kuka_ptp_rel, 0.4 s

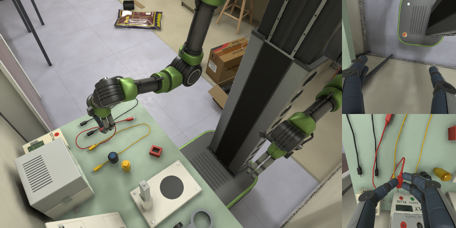R joints -5 5 108 -37 -97 -108, 523 -244 117, 10 5 -99, -26 96 2, 6, tips 0 -10 144, 12 15 146, -12 11 147. L joints 1 -58 141 0 -111 -1, 93 220 67, 20 0 -98, -98 0 -20, 126, tips 0 75 145, 12 -74 147, -12 -74 147. Torso joints 630. Base. Camera 624 283 873, -38 -46 -81, -81 59 4

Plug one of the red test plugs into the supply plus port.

R: PTP_REL {A1 -1.12, A2 4.04, A3 -7.50, A4 -0.11, A5 2.13, A6 2.93}
R: GRIP(0.0)
